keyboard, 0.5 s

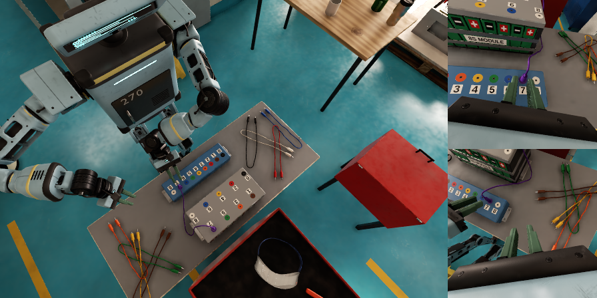R -357 962 182, 45 89 -11, -22 0 -98, 19. L -197 1052 294, 37 66 -65, -87 0 -50, 19. Base. Camera 1149, 1 92 39, 100 -2 0

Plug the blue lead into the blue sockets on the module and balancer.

L> d76 r2 w74 i13 q2 j8 z9
